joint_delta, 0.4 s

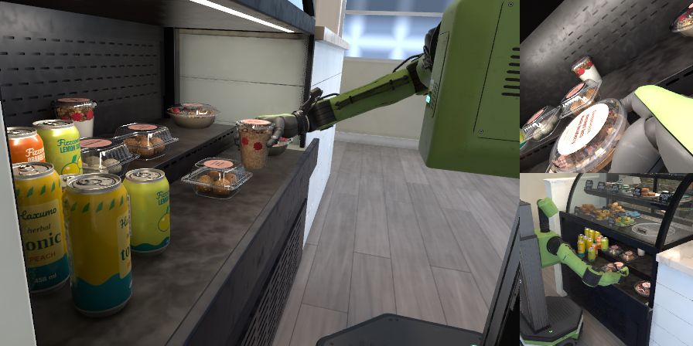R joints -27 82 107 22 144, 465 -289 620, 18 92 -34, 98 -20 0, 70, tips 14 5 125, 21 90 126, 4 89 126, -13 87 122. Torso joints 309. Camera 219 585 824, 24 -92 -30, -96 -27 6

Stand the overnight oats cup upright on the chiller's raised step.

R542451579266526485t502510500i500492500m500498500r500499500
